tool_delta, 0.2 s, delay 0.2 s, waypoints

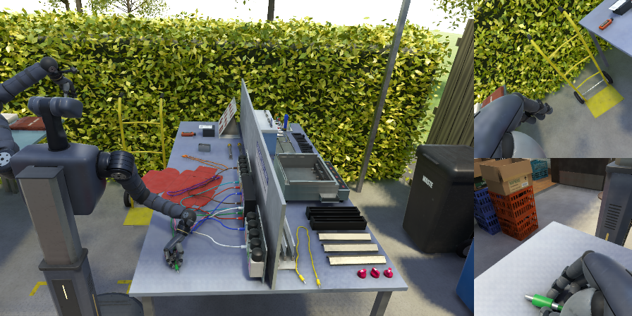R -232 1068 1026, 27 79 -56, -91 3 -40, 1, tips 16 35 123, 16 60 124, 6 43 71, -10 40 64, -21 39 58. L -866 493 1602, 0 100 0, 6 0 -100, 96, tips 15 12 123, 21 -106 124, 4 -106 125, -13 -107 122, -28 -104 102. Base. Camera 1081, 2 45 89, 100 -4 0

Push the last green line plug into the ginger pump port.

R500500500500500500499t502522491i504477491m500500495r500500495l501501497 L500501500 B499500500
